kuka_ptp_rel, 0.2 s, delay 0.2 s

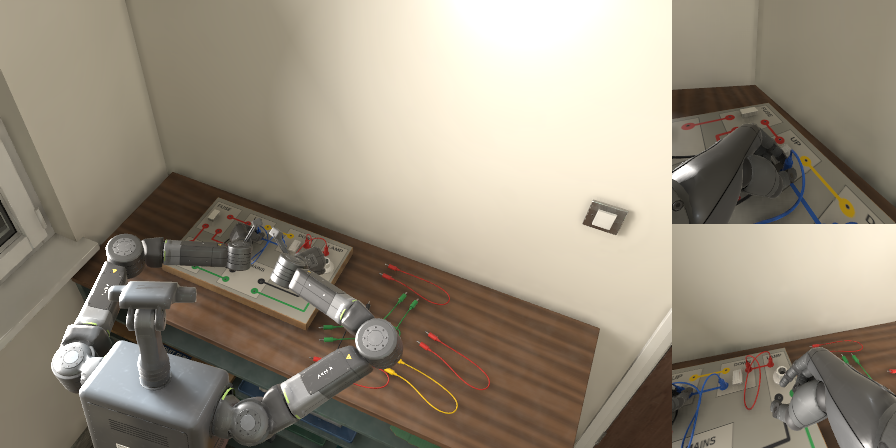R joints 132 48 -106 118 64 -75 129, 563 -163 994, 37 42 -83, 74 -68 -1, 11, tips 15 28 124, 15 66 125, 7 44 75, -10 40 66, -22 39 60. L joints 105 13 -100 82 36 -83 156, 701 31 894, 66 -32 -67, -46 -89 -3, 0, tips 19 -39 124, 16 -59 125, 7 -45 63, -10 -43 56, -22 -42 51. Torso joints 169. Base. Camera -485 -560 2364, 65 19 -74, 29 -96 2

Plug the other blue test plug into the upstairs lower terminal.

R: PTP_REL {A1 0.03, A2 0.05, A3 0.00, A4 0.13, A5 -0.02, A6 -0.05, A7 0.07}
R: GRIP(11.5)
L: PTP_REL {A1 0.00, A2 0.04, A3 0.00, A4 0.14, A5 -0.03, A6 -0.08, A7 0.07}
L: SET_thumb({thumb_x 0.7, thumb_y 8.6, thumb_z 2.3})
L: SET_index({index_x -1.0, index_y -8.6, index_z 2.5})
